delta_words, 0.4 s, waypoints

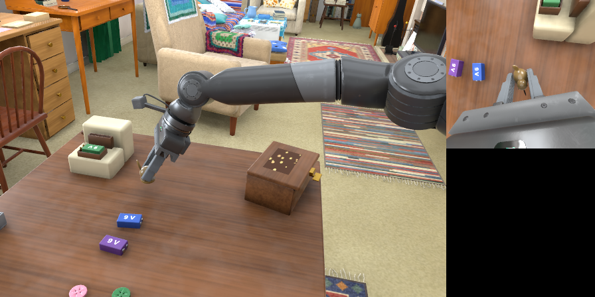R -145 458 683, -49 87 -9, -18 0 98, 29. Camera 511, 3 50 87, 100 -5 0

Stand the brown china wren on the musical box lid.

R right 48 up 84 away 4 cw 14 tipright 1 close 5
